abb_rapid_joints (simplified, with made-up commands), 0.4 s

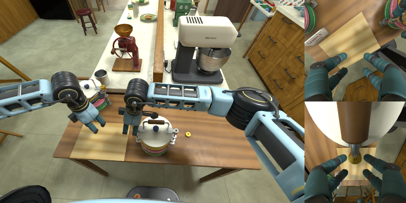R joints 73 6 -89 93 -106 78 87, 376 114 173, -1 21 -98, -100 -1 0, 34, tips 19 -25 131, 19 25 131, -19 24 131, -19 -24 131. L joints 82 75 -94 131 -99 83 -67, 360 258 199, 0 0 -100, -55 -83 0, 33, tips 19 25 131, 19 -25 131, -19 -25 131, -19 24 131. Torso joints 810. Base. Head 4 53. Camera 128 7 682, 60 4 -80, 6 -100 0
T_ROB_R: MoveAbsJ [73.0,5.8,-89.2,93.2,-106.2,78.0,86.6], v10, fine, tool0;
T_ROB_R: g_MoveTo 33.8;
T_ROB_R: Set_thumb [18.5,-24.9,130.8];
T_ROB_R: Set_index [18.6,25.1,131.2];
T_ROB_R: Set_middle [-18.6,24.5,130.6];
T_ROB_R: Set_ring [-18.6,-24.2,131.0];
T_ROB_L: MoveAbsJ [82.0,74.7,-93.6,130.9,-99.2,82.8,-66.6], v10, fine, tool0;
T_ROB_L: g_MoveTo 33.3;
T_ROB_L: Set_thumb [18.6,24.9,131.0];
T_ROB_L: Set_index [18.6,-24.6,131.2];
T_ROB_L: Set_middle [-18.6,-24.7,131.1];
T_ROB_L: Set_ring [-18.6,24.5,131.0];
Set_torso [810.2];
Set_base [0.0,0.0,0.0];
Set_head [3.7,52.7];

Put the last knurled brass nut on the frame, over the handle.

T_ROB_R: MoveAbsJ [76.2,7.0,-86.1,97.1,-103.2,81.8,87.6], v80, fine, tool0;
T_ROB_R: Set_thumb [18.5,-25.3,130.8];
T_ROB_R: Set_index [18.6,25.5,131.1];
T_ROB_R: Set_middle [-18.6,24.6,130.6];
T_ROB_R: Set_ring [-18.6,-24.9,131.1];
T_ROB_L: g_MoveTo 33.8;
T_ROB_L: Set_thumb [18.6,25.1,131.1];
T_ROB_L: Set_index [18.6,-25.0,131.2];
T_ROB_L: Set_middle [-18.6,-25.5,130.9];
T_ROB_L: Set_ring [-18.6,24.9,131.1];
Set_head [3.6,52.6];
